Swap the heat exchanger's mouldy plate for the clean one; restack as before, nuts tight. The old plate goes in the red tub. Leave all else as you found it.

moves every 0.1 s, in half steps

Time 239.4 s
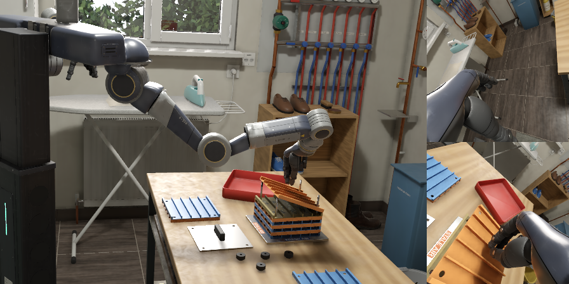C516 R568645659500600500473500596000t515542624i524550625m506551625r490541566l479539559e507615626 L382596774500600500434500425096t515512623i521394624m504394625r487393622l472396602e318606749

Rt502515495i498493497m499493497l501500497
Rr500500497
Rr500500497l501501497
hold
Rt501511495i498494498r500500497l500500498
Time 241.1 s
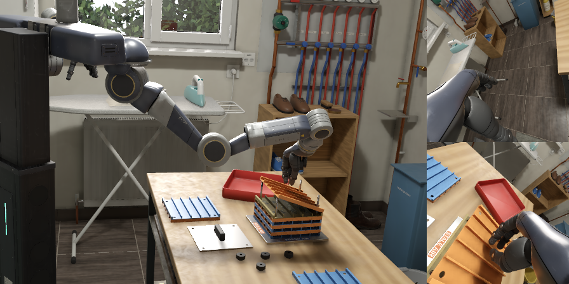C516 R567645659500600500474500596015t515532623i526562626m505563625r490541562l479540554e506615626 L382596775500600499434500425096t515512623i521394624m504394625r487393622l472396602e318606749

Rm501518501r500500503
Rt500490500i498510499r500500502l500500504
Ri498503499r500500502l500500502
hold
Rr500500502
Rt500501501i500499500m500499500
hold
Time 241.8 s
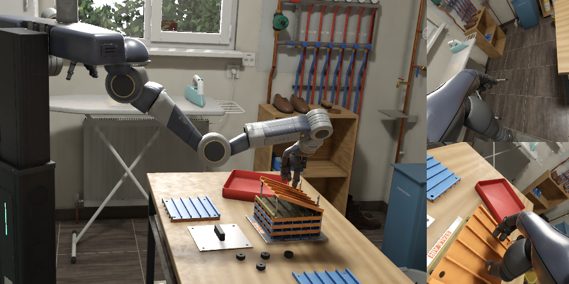C516 R567645659500600500474500596043t515517624i524576625m506576626r490541566l479539560e506615626 L382596775500600499434500425096t515512623i521394624m504394625r487393622l472396602e318606749

Rm500499499
Rt500501500
hold
hold
hold
hold
R496498496
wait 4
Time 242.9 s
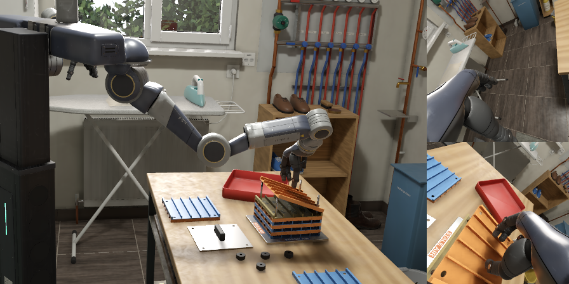C516 R567645659500600500474500596041t515518624i524575625m506575625r490541566l479539560e506615626 L382596775500600499434500425096t515512623i521394624m504394625r487393622l472396602e318606749

R496498498 B499499501
R496498498500502500500 B498497503
R494498498 B497495505
R494498496500502500500 B497493506
R494500496500502500500 B496492507
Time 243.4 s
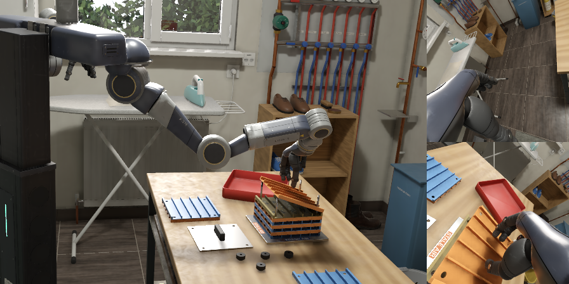C516 R567645659500600500474500596041t515518624i524575625m506575625r490541566l479539560e506616625 L381596772500600499435500424096t515512623i521394624m504394625r487393622l472396602e318606746

R494500498500504500500 B495491508
R492500498500504500500 B494490509
R490498498500504500500 B494489510
R490498497500504500500 B493488511
R490498497500506500500 B493487512
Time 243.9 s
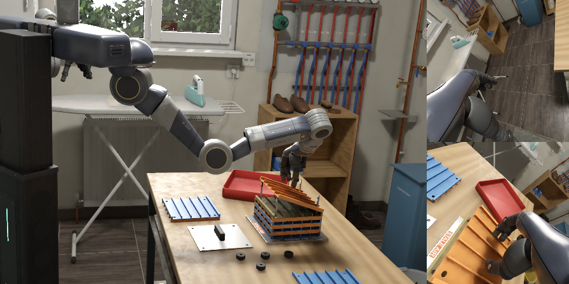C516 R567645659500600499474501596041t515518624i524575625m506575625r490541566l479539560e508618622 L378596765500600499438500422096t515512623i521394624m504394625r487393622l472396602e316606737

R488500497500506500500 B493486513
R488500497500504500500 B493486513
R490500497502504500500 B492486513
R490498497502506500500 B492486513
R488498497500506500500 B492486513
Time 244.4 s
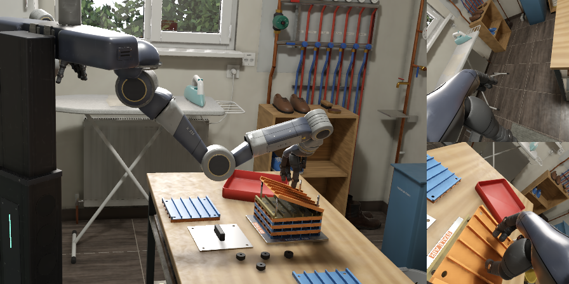C516 R567645659500600500474500597041t515518624i524575625m506575625r490541566l479539560e509622619 L376596756500600499442500419096t515512623i521394624m504394625r487393622l472396602e315606725

R488498497500506500500 B493486512
R490500499500504500500 B493486512
R492500499500504500500 B493487511
R492500499500504500500 B494489510
R490498496500504500500 B494490509
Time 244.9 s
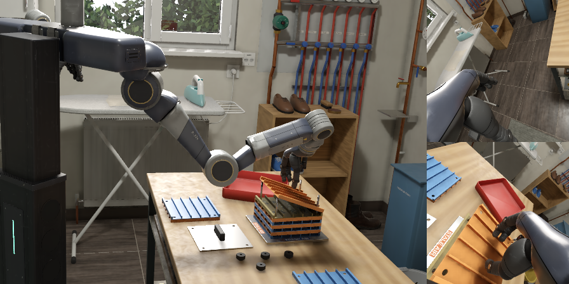C516 R567645658500600500474500597041t515518624i524575625m506575625r490541566l479539560e511624617 L375596748500600500445500416096t515512623i521394624m504394625r487393622l472396602e315606714

R490496498500504500500 B495491509
R492498499 B496492507
R494500497500502500500 B497494506
R496500499 B497495504
R496498499 B498497503
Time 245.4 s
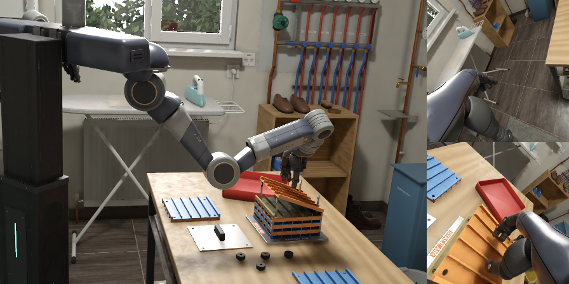C516 R567645658500600500474500597041t515518624i524575625m506575625r490541566l479539560e512626615 L374596744500600499447500415096t515512623i521394624m504394625r487393622l472396602e315606708

hold
hold
hold
hold
hold
hold
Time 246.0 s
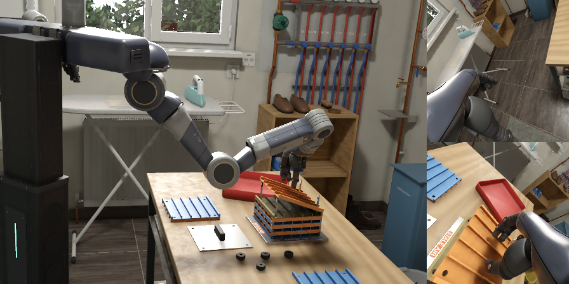C516 R567645658500600500474500596041t515518624i524575625m506575625r490541566l479539560e512626615 L374596744500600499447500415096t515512623i521394624m504394625r487393622l472396602e315606707

R502502498499500506500
R504506501498500512500
R509510504494500519500
R515514507493500525500
R515516507492500529500
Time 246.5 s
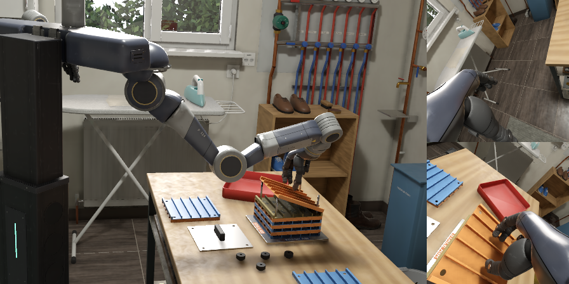C516 R569648659486599496474500596041t515518624i524575625m506575625r490541566l479539560e517620617 L374596744500600499447500415096t515512623i521394624m504394625r487393622l472396602e315606707

R513518505492500529500
R511518504495500524500
R506516503497500516500
R498516500498500508500
R493516496
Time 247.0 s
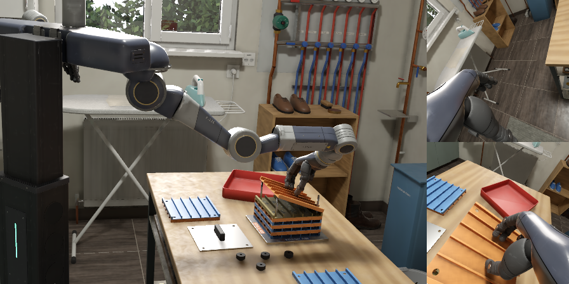C516 R571652660467594491473500596041t515518624i524575625m506575625r490541566l479539560e525608621 L374596744500600499447500415096t515512623i521394624m504394625r487393622l472396602e315606707

R493512496
R494508497
hold
hold
Rt500504500i500496500m500496500
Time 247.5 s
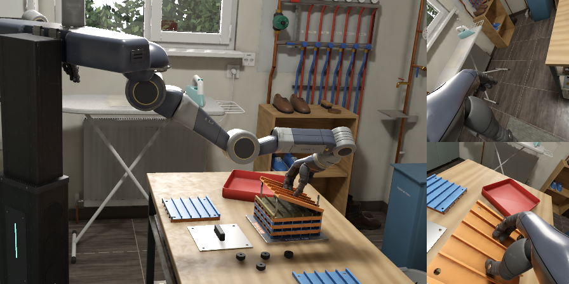C516 R570654660467594491473500596041t515518624i524575625m506575625r490541566l479539560e524610621 L373596743500600499447500415096t515512623i521394624m504394625r487393622l472396602e315606707

Rt500505500i500495500
Rm500496500
Rt500505500i499495500m500496500
Rt500505500i500495500m500496500
Rt500505500i500495500m500496500
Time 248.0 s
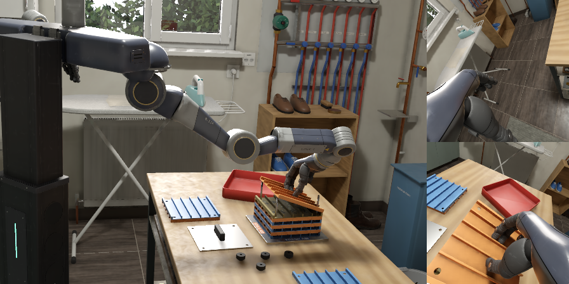C516 R570654660467594491473500596033t515521625i524570626m506570625r490541566l479539560e524610621 L374596743500600499447500415096t515512623i521394624m504394625r487393622l472396602e315606707

Rt500506500i500500499m500501500
Rt500502500i499498500m501500500
Rt501509498i499495499m500497499r500500499l500500499
Rt501514497i499491499m500493498r500500497l501500497
Rt501519495i499489497m499491497
R496502499r500500497
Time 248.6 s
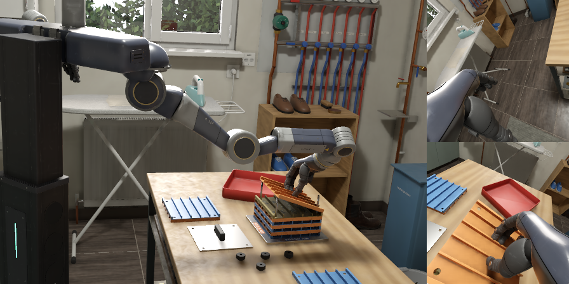C516 R570654660467594491473500596029t515523624i524567626m506568625r490541564l479539557e524610621 L374596744500600499447500415096t515512623i521394624m504394625r487393622l472396602e315606707

R494500497501500496500t501519495i499489497m500492497r500500497l501500497
R494498497501500494500
R493496496502500492500r500500497
R492492498504500491500r500500497l500500498
R490488498504500491500
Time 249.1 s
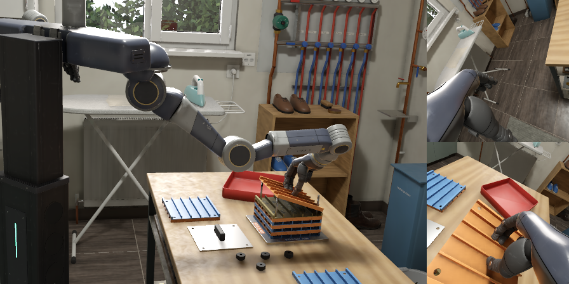C516 R569653660473596493474500596029t515524624i524567625m507568625r490540560l479539554e521614620 L374596743500600499447500415096t515512623i521394624m504394625r487393622l472396602e315606707

R491486496502500488500
R493488496503500486500t502518495r500501498l500501498
R492488498505498487500
R492486498505498487500
R494486497503500486500r500501499l500501499
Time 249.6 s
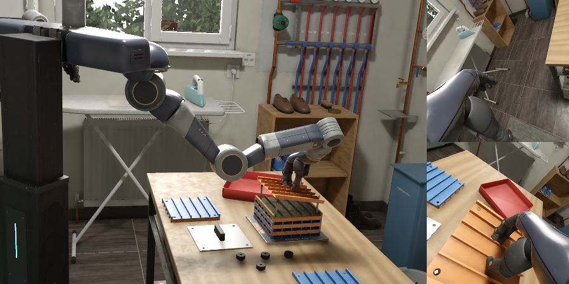C516 R568650660486599496473500596029t515524624i524567625m507568625r490541557l479540552e517621618 L374596743500600499447500415096t515512623i521394624m504394625r487393622l472396602e315606707

R494486497503500486500
R494486497505500487500
R494486497504500489500m499492498r499501499l500501500
R494486497504500489500
R494486499502500488500
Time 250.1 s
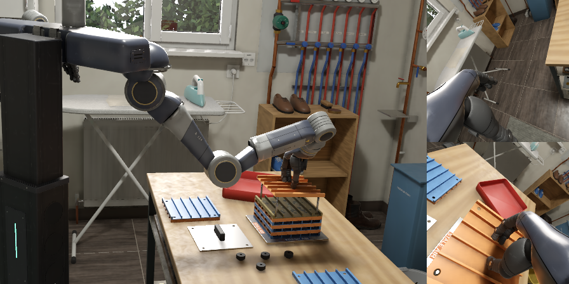C516 R567647659498600500473500596029t515524624i524567625m506568625r490542556l478542551e513625616 L374596743500600499447500415096t515512623i521394624m504394625r487393622l472396602e315606707

R496486499502500492500
R498488498
hold
hold
R498498500
hold
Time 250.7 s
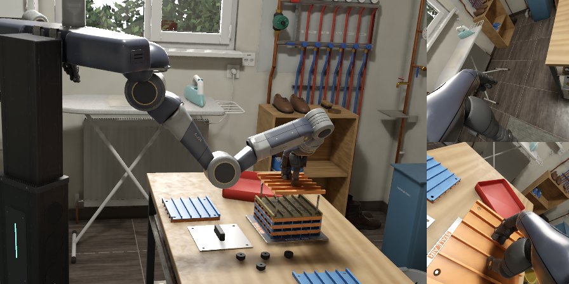C516 R567645659500600500473500596029t515523624i524567625m506568625r490542556l478542551e512625616 L374596743500600499447500415096t515512623i521394624m504394625r487393622l472396602e315606707

R496498499
R485496503
R468494508
R437492518
R409492529
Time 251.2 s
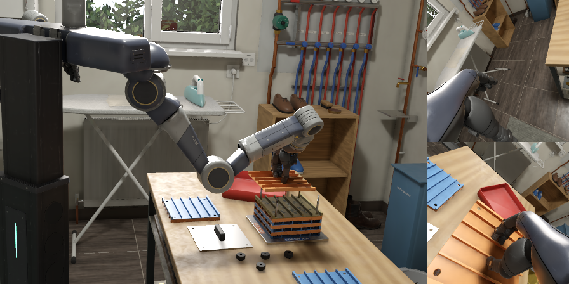C516 R558644663500600500473500596029t515523624i524567625m506568625r490542556l478542551e508629617 L374596743500600499447500415096t515512623i521394624m504394625r487393622l472396602e315606707

R389496535500500498500
R378498539
R376498539502500500500
R376500539
R379506537
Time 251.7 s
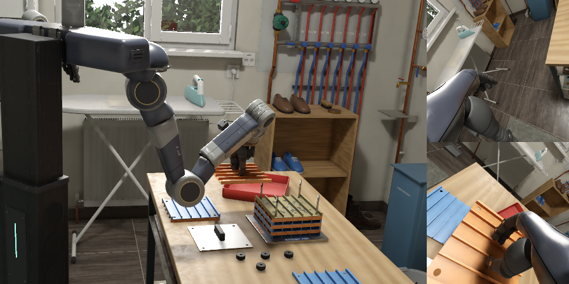C516 R525644673501600501474500596029t515524624i524567625m506568625r490542556l478542551e488641619 L373596744500600499447500415096t515512623i521394624m504394625r487393622l472396602e315606708

R383516536502500500500
R393538534
R406560530
R418582525
R427592520
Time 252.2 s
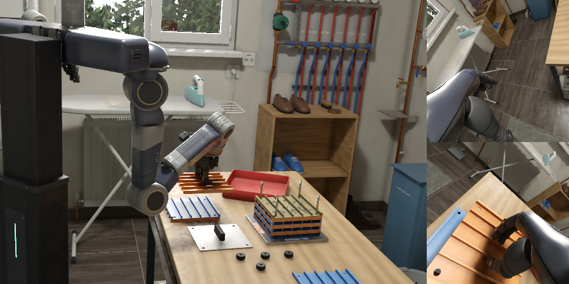C516 R498659681501600501474499596029t515524624i524567625m506568625r490542556l478542551e463647613 L373596744500600499447500415096t515512623i521394624m504394625r487393622l472396602e315606708

R444588515
R461576511502500498500
R481558504
R494538499
R500522498
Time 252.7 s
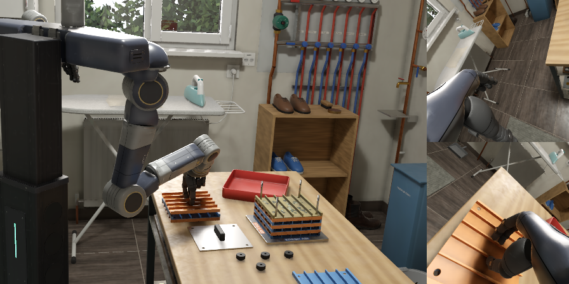C516 R491676684502600502474499596029t515524624i524567625m506568625r490542556l478542551e448646607 L373596744501600499447500415096t515512623i521394624m504394625r487393622l472396602e315606708

R500512498t501514497i499492498m500494498
R500506498t500505499i500497499m500498499
Rt500499500i500501500m500501500
Rt500498500i500502500m500502500
Rt500497500i500503500m500503500
Rt500496500i500504500m500504500
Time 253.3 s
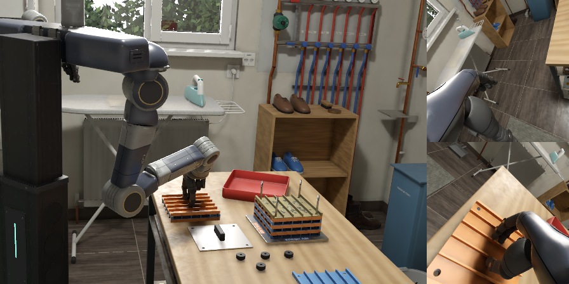C516 R491677684502600502474499596034t515521624i524570625m506570625r490542556l478542551e448646607 L373596744501600499447500415096t515512623i521394624m504394625r487393622l472396602e315606708

Rt500496500
Rt500496500
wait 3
Rt501498500
R503500496
hold
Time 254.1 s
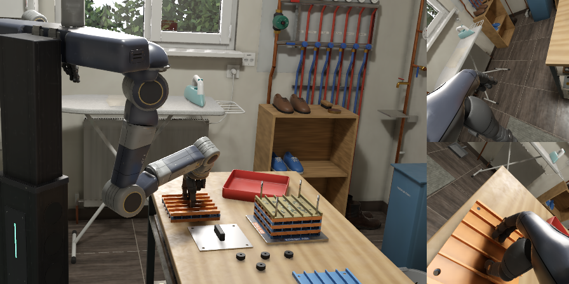C516 R491677684502600502474499596041t516517624i524573626m506573626r490542556l478542551e448646607 L373596744501600499447500415096t515512623i521394624m504394625r487393622l472396602e315606708

R503500496
hold
Rt500500501
hold
R500494498t499499501i500503500m500502500r500499502l501498502
R501484496t499499500r500498506l500499503
R511466494500506500500t499501500i499502500r500500505l501498506
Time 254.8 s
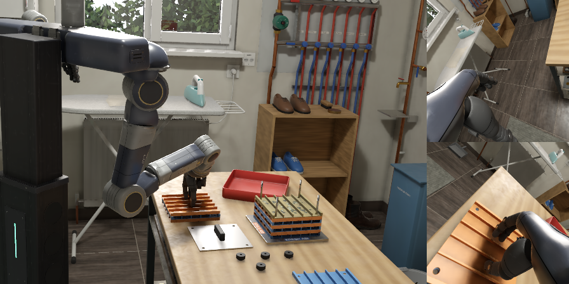C516 R491675683502600502474499596043t515516625i524575626m506574626r490541558l478541553e448646607 L373596744501600499447500415096t515512623i521394624m504394625r487393622l472396602e315606708

R529446489500516500500r500499503l500499504
R551432481500530500500r500500502
R572428473500544502500r500500502l500500502
R590428469500552502500r500500502
R596428466500556502500r500500502
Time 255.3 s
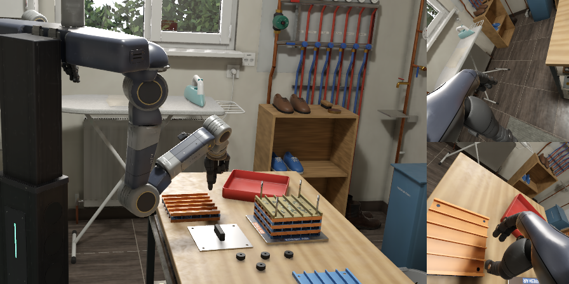C516 R510656678502600501511499599042t515517625i524575626m506575626r490541564l478540558e457647612 L373596744501600499447500415096t515512623i521394624m504394625r487393622l472396602e315606708

R601434465500560500500r500500502l501500501
R605446462500562500500l501500501e571494514
R608462460500564502500r500500501
R614478459498568502500r500499501l500500501
R618490460500570500500
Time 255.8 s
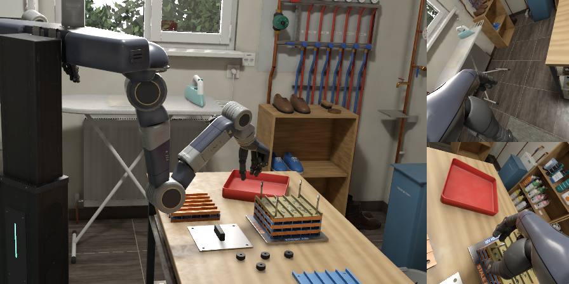C516 R539645668500600500566500575042t515518625i524575626m506575626r490540566l479539559e475646616 L373596744501600499447500415096t515512623i521394624m504394625r487393622l472396602e315606708

R620496458500572500500
R614498461500568500500
R601500465500560498500
R577504472500546498500
R546506483498530498500
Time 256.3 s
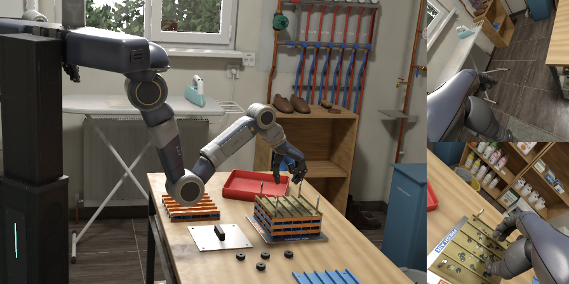C516 R566645660499600500595501531042t515518625i523575626m506575626r490540566l478539560e488642620 L374596744500600499447500415096t515512623i521394624m504394625r487393622l472396602e315606708

R522504492498514498500
R507502497
hold
R498500498500500500500
hold
R500506498
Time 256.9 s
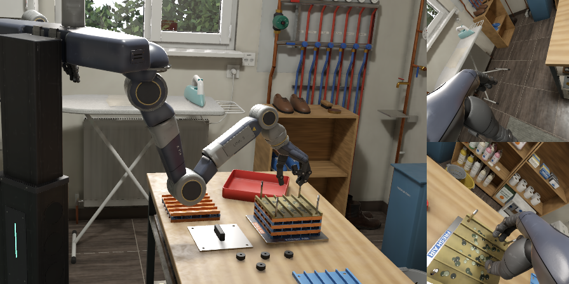C516 R568646659500600500596500527042t515518625i523575626m506575626r490540566l478539560e489641621 L373596744500600499447500415096t515512623i521394624m504394625r487393622l472396602e315606708

R500514500
R498528500
R498542498
R500552498
R500554498
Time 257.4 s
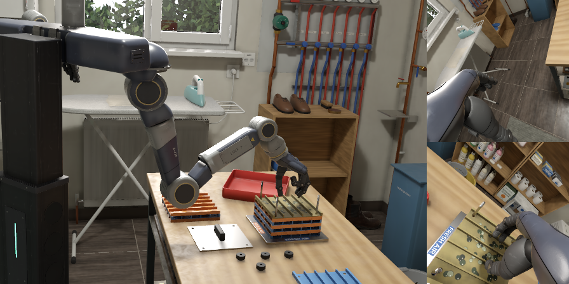C516 R568656659500600500596500527042t515518625i523575626m506575626r490540566l478539560e484643620 L373596744500600499447500415096t515512623i521394624m504394625r487393622l472396602e315606708

R500546498
R500536498
R500524498
R498516498
hold
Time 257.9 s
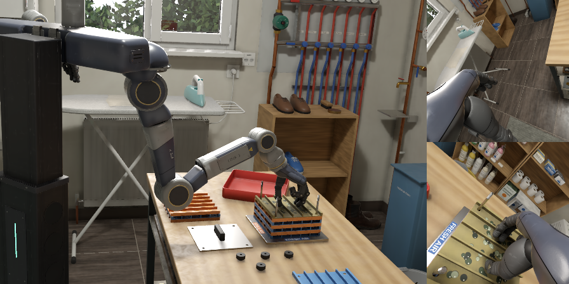C516 R568663659500600500596500527042t515518625i523575626m506575625r490540566l478539560e480644619 L373596744501600499447500415096t515512623i521394624m504394625r487393622l472396602e315606708

R498506498t500501500
Rt500505500i500495500m500495500
Rt500506500
Ri500494500m500495500
Rt500507500i500494500m500495500
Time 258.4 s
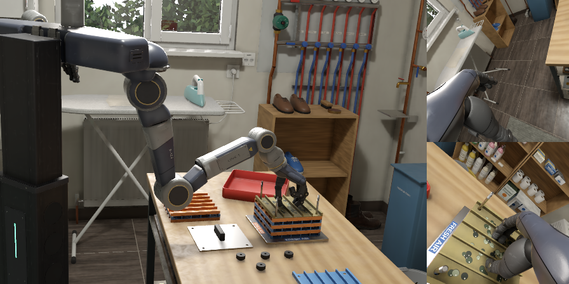C516 R568663659500600500596500527034t515520625i524570626m506570626r490540566l478539560e481644619 L373596744501600499447500415096t515512623i521394624m504394625r487393622l472396602e315606708

Rt500507499i500494500m500495500
Rt501507500i500499500m500499500
Rt501504499i500498499m500499499
Rt501510498i500495499m500496499r500500499l501500499
Rt501515496i499491498m500492497r500500497l501500497
Rt502520495i499489498m500490497
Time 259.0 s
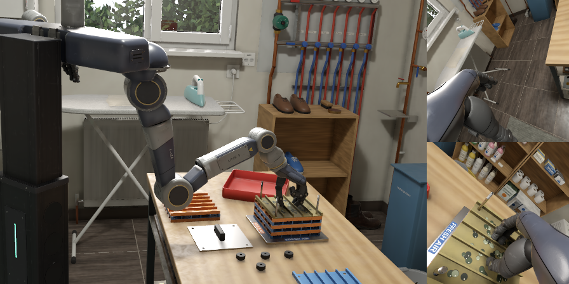C516 R568663659500600500596500527029t515523625i524567626m506567625r490540564l479539558e481644619 L373596744501600499447500415096t515512623i521394624m504394625r487393622l472396602e315606708

Rr500500497
R498504498i499490497r500500497l501500498
R498500498l501500498
R498494500r500500497l500500498
R498484500r500501497l500500498
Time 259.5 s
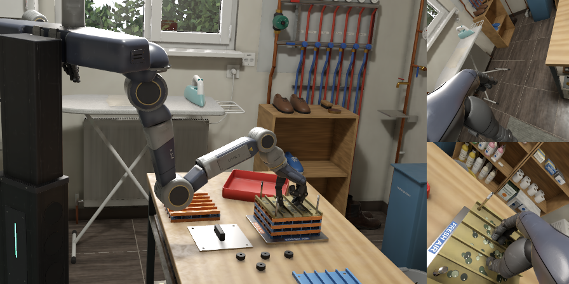C516 R568663659500600500596501527029t515523625i524567625m507567625r490540560l479540555e481644619 L374596744500600499447500415096t515512623i521394624m504394625r487393622l472396602e315606708

R500474498
R500470498r500501497l500501498
R498470498
R498470498
R500470498r500501499l500501499
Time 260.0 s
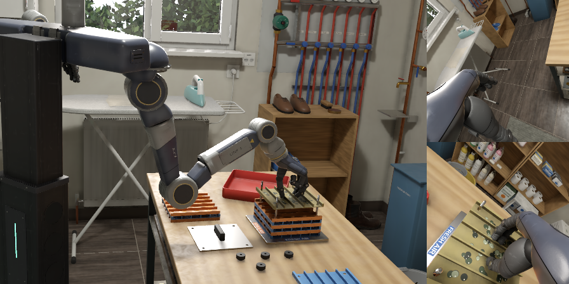C516 R568656659500600500596500527029t515523625i524567625m507567625r490541557l478541552e484643620 L373596744500600499447500415096t515512623i521394624m504394625r487393622l472396602e315606708

R500470498
R498470498
R498470498r500501499l500501499
R498472498
R500474498
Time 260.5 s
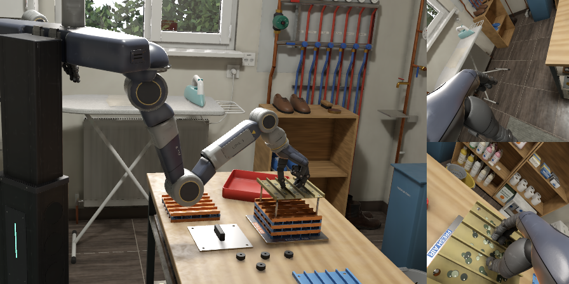C516 R568648659500600500596500527029t515523625i524567625m507567625r490542556l478542551e488642621 L373596744500600499447500415096t515512623i521394624m504394625r487393622l472396602e315606708

R500478498e515494497
R498484498
hold
hold
hold
